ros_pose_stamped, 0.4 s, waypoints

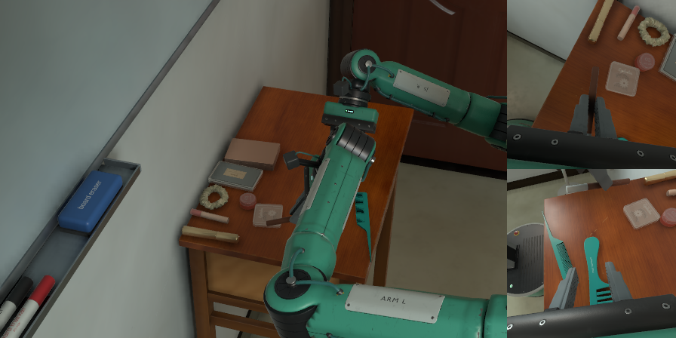R 511 -348 76, 2 67 -74, 100 -2 0, 40. L 561 -168 68, 47 4 -88, 27 -96 11, 10. Camera 243 1050 1191, 25 -74 -62, -95 -30 -2
right_pose: {position: {x: 0.5115, y: -0.3483, z: 0.0759}, orientation: {x: -0.666, y: -0.653, z: -0.258, w: 0.252}}
right_gripper: {position: 0.0397}
left_pose: {position: {x: 0.5615, y: -0.1677, z: 0.0684}, orientation: {x: 0.959, y: 0.146, z: 0.244, w: 0.018}}
left_gripper: {position: 0.0099}

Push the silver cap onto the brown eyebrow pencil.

right_pose: {position: {x: 0.5115, y: -0.3483, z: 0.0761}, orientation: {x: -0.666, y: -0.653, z: -0.258, w: 0.252}}
left_pose: {position: {x: 0.5602, y: -0.1594, z: 0.0458}, orientation: {x: 0.929, y: 0.106, z: 0.353, w: -0.033}}
left_gripper: {position: 0.0000}
